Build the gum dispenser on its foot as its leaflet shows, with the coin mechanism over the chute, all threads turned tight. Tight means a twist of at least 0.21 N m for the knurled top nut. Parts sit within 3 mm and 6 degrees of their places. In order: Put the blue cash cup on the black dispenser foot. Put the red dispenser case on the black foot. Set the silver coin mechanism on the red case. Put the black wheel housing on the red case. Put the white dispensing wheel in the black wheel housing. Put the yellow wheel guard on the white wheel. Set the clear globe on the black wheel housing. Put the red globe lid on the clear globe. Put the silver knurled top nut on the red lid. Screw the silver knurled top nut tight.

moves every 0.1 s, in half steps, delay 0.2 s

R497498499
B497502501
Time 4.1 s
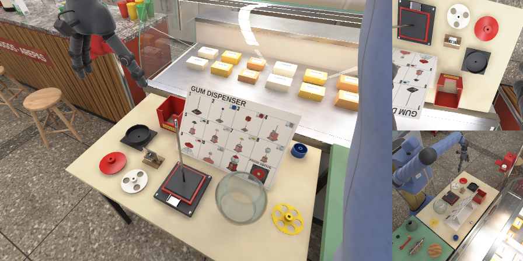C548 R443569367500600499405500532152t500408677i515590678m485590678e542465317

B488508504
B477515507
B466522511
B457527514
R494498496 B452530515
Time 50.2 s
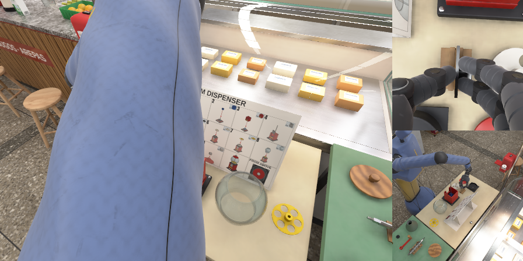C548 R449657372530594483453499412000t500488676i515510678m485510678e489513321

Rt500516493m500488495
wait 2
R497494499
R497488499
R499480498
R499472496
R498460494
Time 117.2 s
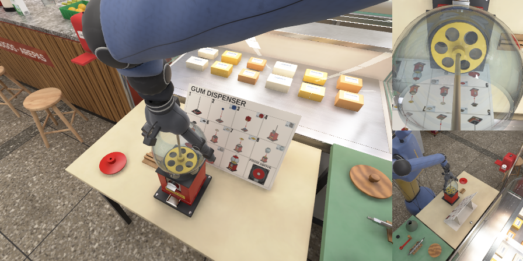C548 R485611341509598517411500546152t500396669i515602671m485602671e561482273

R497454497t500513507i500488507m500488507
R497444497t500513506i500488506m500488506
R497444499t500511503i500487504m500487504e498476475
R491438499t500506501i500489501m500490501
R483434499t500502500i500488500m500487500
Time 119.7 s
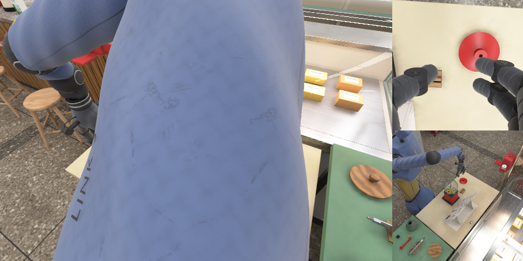C548 R420631358501600500411501546047t500463677i515532678m485532678e508498311

R467564526501500502500t500501501i500505501m500504501e464554529
R477548518
R487534511
R495522504i500502500
R498508501
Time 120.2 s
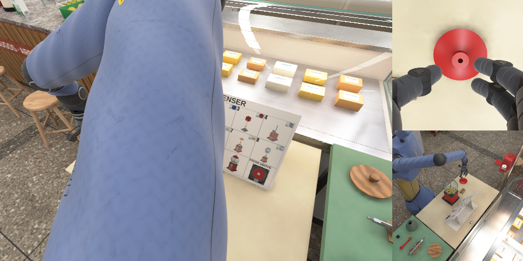C548 R409650367500600499412501547040t500468676i515530678m485530678e495512320

hold
hold
R499506498
R500518500
R500534500
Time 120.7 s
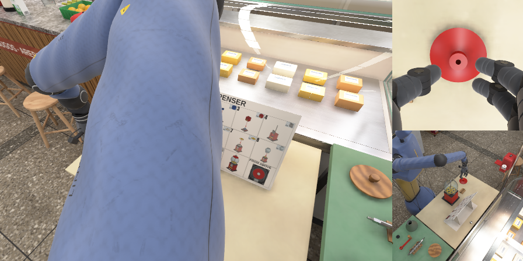C548 R409653367500600499412500547042t500467676i515532678m485531678e495514321

R500544500
R497544499e493530511
R497538499
R499524498
R499514498
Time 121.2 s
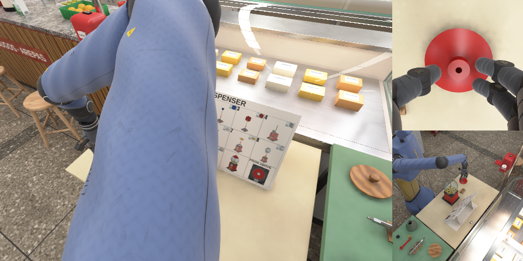C548 R409663367499600499412500547042t500467676i515532678m485531678e494521324

hold
hold
hold
Rt500505500i500495500m500496500
hold
Rm500495500
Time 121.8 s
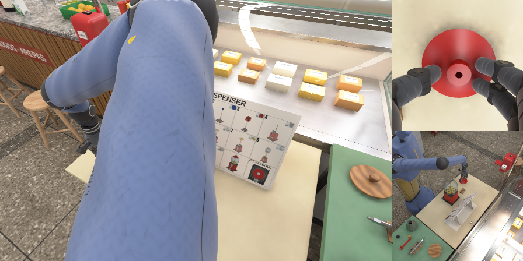C548 R409666367500600499412500547042t500467676i515532678m485531678e493523325

Rt500505500i500495500m500496500
Rm500496500
Rt500504500i500495500m500496500
Rt500504500i500495500m500496500
Rt500504500i500495500m500496500
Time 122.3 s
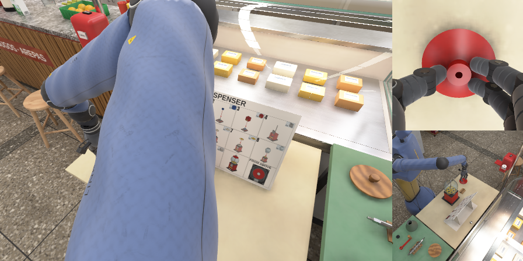C548 R409666367500600499412500547028t500474676i515525678m485525678e493523324

Rt500499500i500501500m500496500
Ri500501500m500496500
Rm500499500
Rt500507498i500495499m500497499
Rt500511497i500491498m500494498
Rt500508498i500494498m500496498
Rt500507498i500494498m500495498
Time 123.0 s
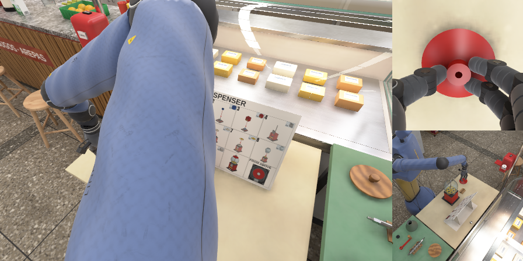C548 R409666367500600499412500547023t500475676i515523678m485520678e493523325

Rt500508497i500493498m500494498
Rt500509497i500492498
Rt500510497m500493498
hold
R497496499
R497490499i500491497
R501480497t500510496m500492497
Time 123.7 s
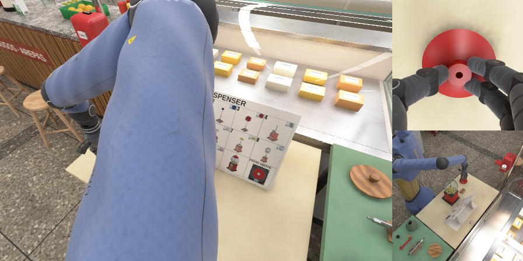C548 R409666367499600499412500547020t500478676i515522678m485519678e493523325

R507466496
R515450495t500511496e519468487
R523434494i500490497m500491497e528456482
R533422491t500512495i500489496e538448476
R542414488500498500500e545444472
